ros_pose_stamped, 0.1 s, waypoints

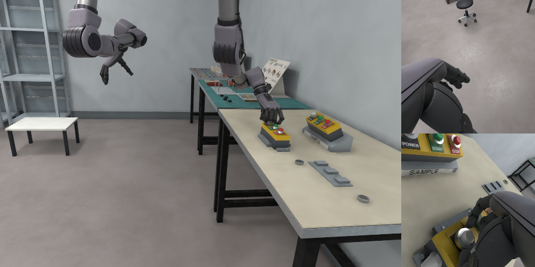R 392 -349 862, 0 0 -100, -56 -83 0, 20, tips 14 22 109, 23 71 110, 5 45 69, -12 42 61, -27 38 56. L 251 345 1023, 40 -8 -92, 49 -82 28, 96, tips 15 12 123, 26 -105 124, 5 -106 125, -16 -106 122, -40 -102 103. Base. Camera -776 -497 1211, 87 36 -34, 39 -92 4
right_pose: {position: {x: 0.3918, y: -0.3490, z: 0.8616}, orientation: {x: 0.956, y: -0.294, z: -0.001, w: 0.001}}
right_gripper: {position: 0.0204}
right_thumb: {thumb_x: 0.0143, thumb_y: 0.0224, thumb_z: 0.1088}
right_index: {index_x: 0.0231, index_y: 0.0709, index_z: 0.1098}
right_middle: {middle_x: 0.0050, middle_y: 0.0447, middle_z: 0.0691}
right_ring: {ring_x: -0.0115, ring_y: 0.0416, ring_z: 0.0613}
right_little: {little_x: -0.0271, little_y: 0.0378, little_z: 0.0565}
left_pose: {position: {x: 0.2508, y: 0.3448, z: 1.0234}, orientation: {x: 0.938, y: 0.280, z: 0.182, w: 0.096}}
left_gripper: {position: 0.0960}
left_thumb: {thumb_x: 0.0150, thumb_y: 0.0120, thumb_z: 0.1231}
left_index: {index_x: 0.0259, index_y: -0.1054, index_z: 0.1244}
left_middle: {middle_x: 0.0050, middle_y: -0.1062, middle_z: 0.1253}
left_ring: {ring_x: -0.0161, ring_y: -0.1064, ring_z: 0.1217}
left_little: {little_x: -0.0397, little_y: -0.1020, little_z: 0.1032}
base: {forward: 0.0000, left: 0.0000, turn_left: 0.000}

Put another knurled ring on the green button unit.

right_pose: {position: {x: 0.3848, y: -0.3533, z: 0.8813}, orientation: {x: 0.958, y: -0.288, z: 0.002, w: 0.001}}
right_gripper: {position: 0.0202}
right_thumb: {thumb_x: 0.0151, thumb_y: 0.0223, thumb_z: 0.1088}
right_index: {index_x: 0.0227, index_y: 0.0712, index_z: 0.1106}
right_middle: {middle_x: 0.0050, middle_y: 0.0440, middle_z: 0.0731}
right_ring: {ring_x: -0.0115, ring_y: 0.0403, ring_z: 0.0660}
right_little: {little_x: -0.0271, little_y: 0.0378, little_z: 0.0592}
base: {forward: 0.0000, left: 0.0005, turn_left: 0.000}
